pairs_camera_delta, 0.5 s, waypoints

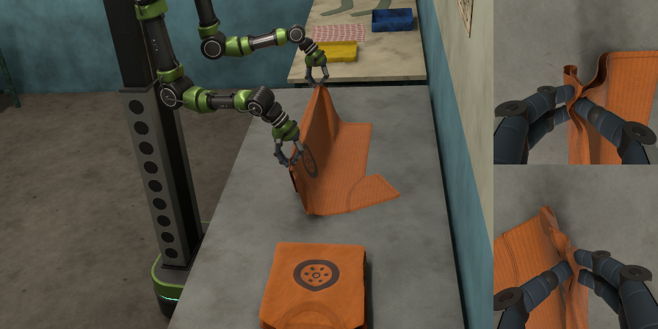R 143 -11 1916, 14 85 51, -96 -1 29, 2, tips 0 -12 145, 12 6 146, -12 7 147. L 301 -337 2411, 15 85 51, 92 7 -39, 0, tips 0 6 144, 12 -9 146, -12 -9 145. Base. Camera 1202, -12 -85 -52

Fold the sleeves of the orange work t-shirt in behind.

R: position x=-36 y=+34 z=+33 rotation rx=-0.5 ry=+0.8 rz=-1.2 grip=-2 thumb thumb_x=+0 thumb_y=+25 thumb_z=-13 index index_x=+0 index_y=-19 index_z=-10 middle middle_x=+0 middle_y=-20 middle_z=-11 | L: position x=-36 y=+34 z=+34 rotation rx=-0.1 ry=+0.8 rz=-1.3 thumb thumb_x=+0 thumb_y=-23 thumb_z=-14 index index_x=+0 index_y=+19 index_z=-10 middle middle_x=+0 middle_y=+16 middle_z=-8 | base forward=+0 left=+0 turn_left=+0.0
